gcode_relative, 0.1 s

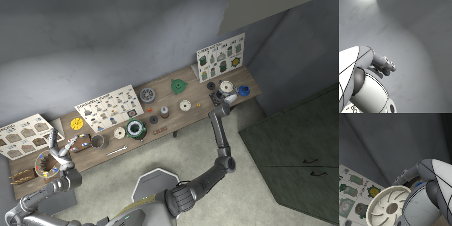R 561 -835 236, 84 -20 -50, -23 -97 0, 85, tips 10 -1 134, 25 101 137, 7 99 135, -11 47 60. L 584 181 554, 78 -62 7, -62 -78 1, 104, tips 9 10 133, 25 -112 135, 7 -113 135, -11 -113 131. Base. Camera 233 -250 1436, 26 -10 -96, -40 -92 -1

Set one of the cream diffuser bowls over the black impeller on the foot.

T1 G91 G1 X0.7 Y-1.2 Z-1.3 A0.0 B0.0 C0.0 S70.3
T1 M100 (thumb) -1.0 0.0 0.7
T2 G91 G1 X0.9 Y-1.6 Z-0.2
